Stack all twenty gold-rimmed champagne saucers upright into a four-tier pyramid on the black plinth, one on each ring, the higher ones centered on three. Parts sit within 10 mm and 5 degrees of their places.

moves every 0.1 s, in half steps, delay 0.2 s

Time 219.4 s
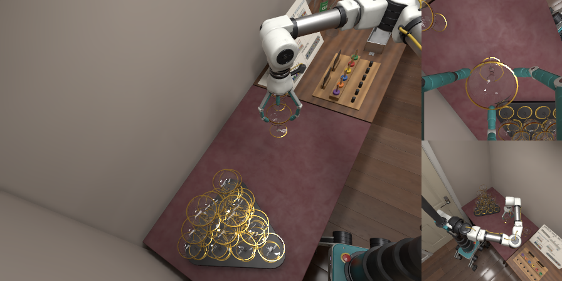C556 R519694390500600500493500400081t500454699i541523699m459524699e602630420

R427430397
R428430399
R427430397
R427436397
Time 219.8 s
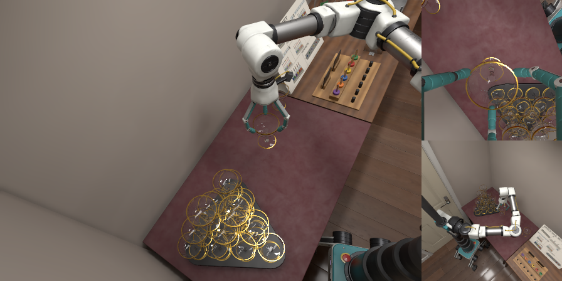C556 R506682373500600500493500400081t500454699i540523699m459524699e581629415

R425442396
R424452395
R421464391
R422476389
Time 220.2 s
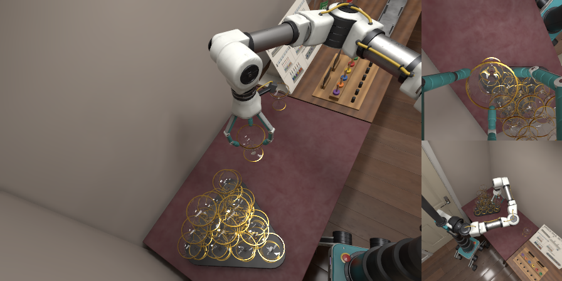C556 R492672355501600500493500400081t500454699i540523699m459524699e560625406

R422486389
R426492395
R434496407
R447496423
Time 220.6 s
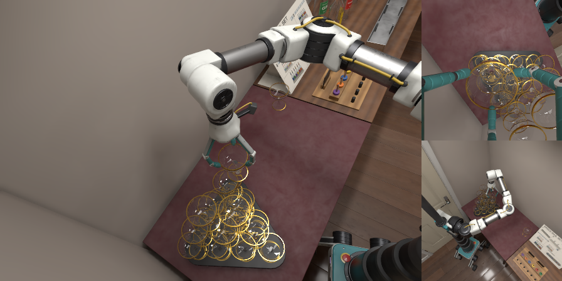C556 R478669336501600500493500400081t500454699i540523699m459524699e542622391

R462496442
R476496463
R490498481
hold
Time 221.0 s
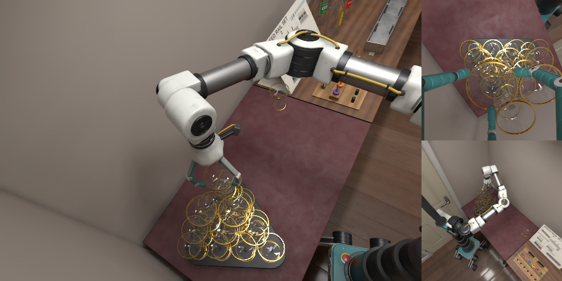C556 R470669325501600500493500400081t500454699i540523699m459524699e534621381

hold
hold
R502506496
R501516494e503500505
R503526493e503498505
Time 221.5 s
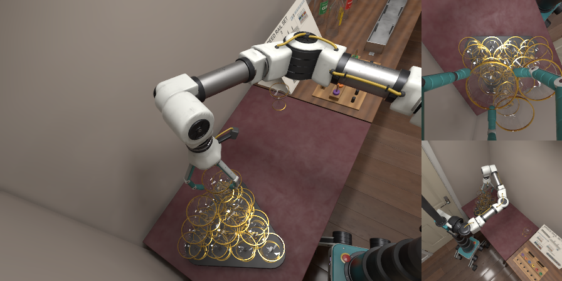C556 R469669324500600500493500400081t500454699i540523699m459524699e534621381

R503526493t500514498i478490496e504496507
R504524495
R502518496
R501510497
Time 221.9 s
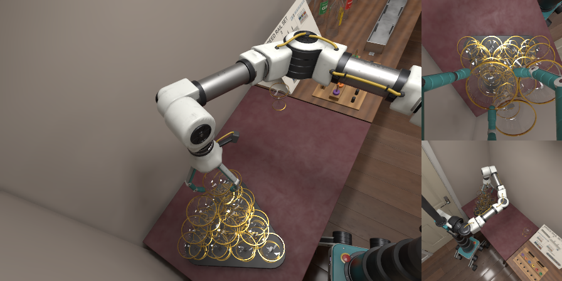C556 R469674324500600500493500400081t500454699i540524699m459524699e534621381

R502506499
hold
hold
hold
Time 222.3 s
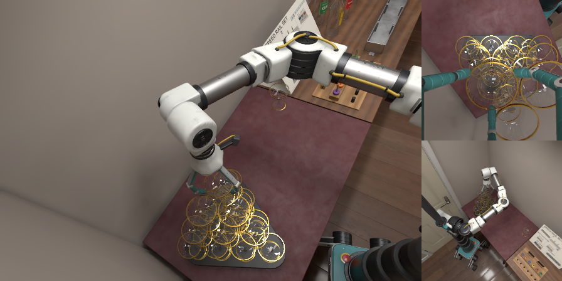C556 R469676324500600500493500400081t500454699i540524699m459524699e534622382

hold
R502498496t500507500i489494499m511494499
Rt500499500i500500501m500500501
Ri501501500m499500500
Rt500499500i501501500m499501500
Rt500499500i501501500m499501500
Rt500498500i502501500m498501500
Rt500495500i504502500m497502500
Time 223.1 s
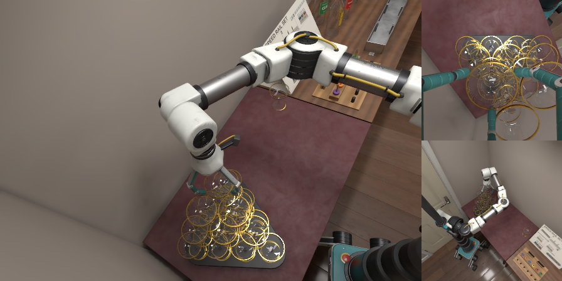C556 R469677324500600500493500400085t500452699i542525700m457525700e534622382

hold
hold
Ri501500500
hold
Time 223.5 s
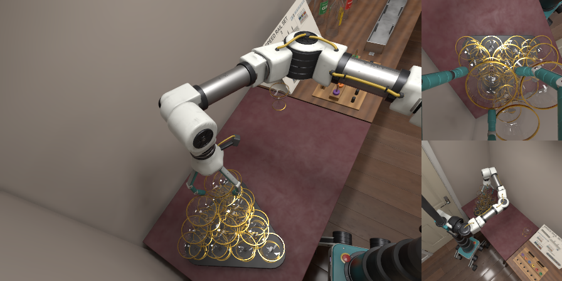C556 R469677324500600500493500400094t500447699i546527700m454527700e534622382

hold
R502492496
R502486496
R502474499
R505466504
R512460518500498500500e515474516
R519458536500496500500e530460531
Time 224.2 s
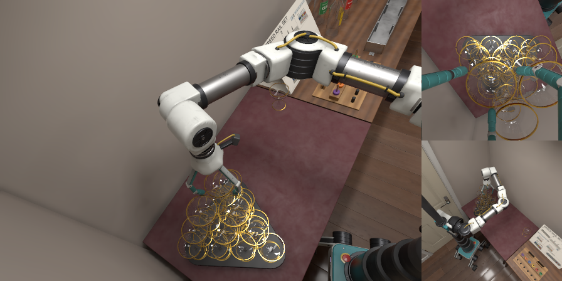C556 R469674324500600500493500400094t500447699i546527700m454527700e534620382

R530464560500494500500
R539472577500492500500
R549486597500492500500
R553494609500490500500
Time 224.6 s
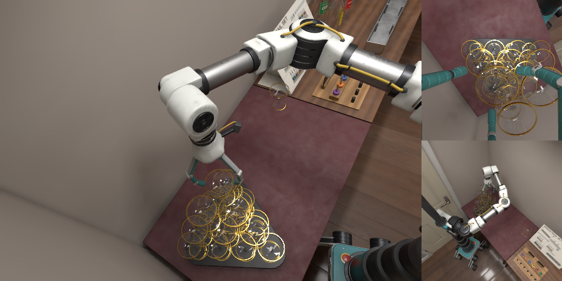C556 R472668330500600500495500400094t500447699i546527700m454527700e538615386

R557504616500490500500
R557514616502488499500
R556528614502488499500
R555540610502490499500
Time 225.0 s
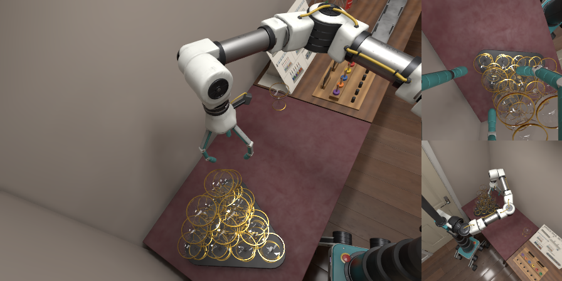C556 R482667351500600499502499400094t500447699i546527700m454527700e555617402

R553552606500490500500
R552558605500490500500
R552562605502488499500
R552564605502488499500
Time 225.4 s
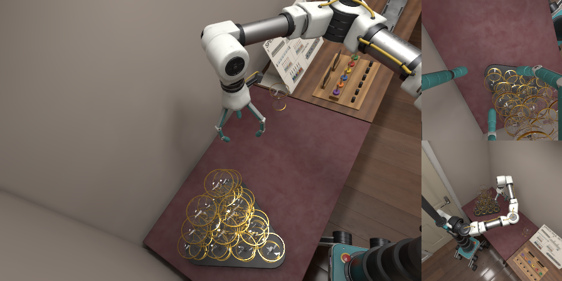C556 R491675371500600499508499400094t500447699i546527700m454527700e571622411

R551566603502488499500
R552566605500490500500e584518526
R552566605501490502500
R552564605501490502500
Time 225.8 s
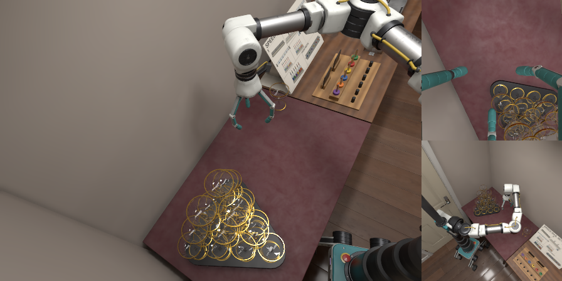C556 R500687390500600500515500401094t500447699i546527700m454527700e586627417

R551564603501488502500
R551564603502488499500
R550564606502490499500
R552566605502490499500
